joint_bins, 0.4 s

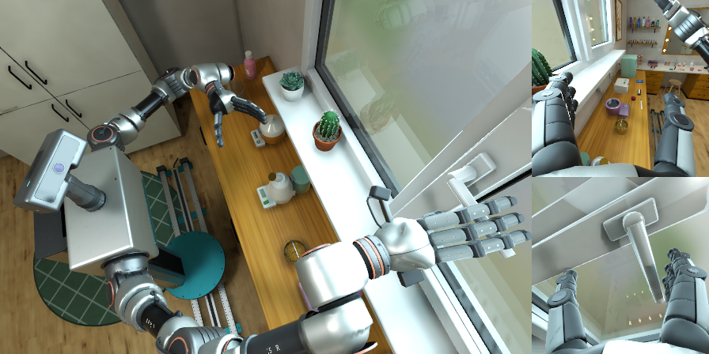R joints -41 139 72 43 -78 37 -159, 770 -442 869, 100 0 0, 0 -34 94, 126, tips 0 -75 145, 23 74 147, 0 74 147, -23 74 147. L joints 74 42 -47 105 -63 43 -121, 526 38 583, 21 -98 -7, -98 -20 -9, 126, tips 0 76 145, 23 -74 147, 0 -74 147, -23 -74 147. Torso joints 808. Base. Camera 464 -463 1322, 9 40 -91, 94 -35 -6

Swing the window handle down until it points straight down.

117 124 129 139 115 118 161 255 128 128 128 128 128 128 128 128 128 128 128 128 127 128 128 128 128 128 127 255 128 128 128 128 128 128 128 128 128 128 128 128 128 128 128 128
